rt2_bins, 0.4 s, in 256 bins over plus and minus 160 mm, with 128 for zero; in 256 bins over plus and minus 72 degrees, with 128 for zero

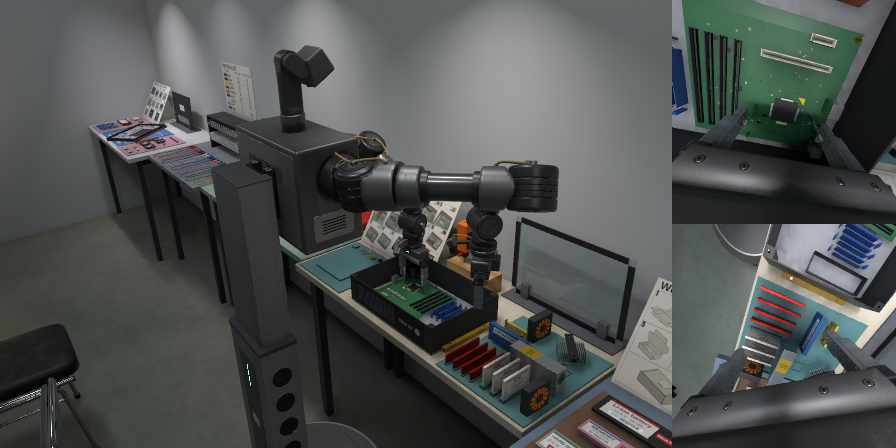R 373 -366 231, 0 0 -100, 79 61 0, 110. L 472 37 61, 1 0 -100, -3 100 0, 98. Base. Camera -601 -1277 1054, 46 78 -42, 84 -53 -7

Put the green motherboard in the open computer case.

0 128 128 128 128 128 128 0 127 128 127 128 128 128 1 128 128 128
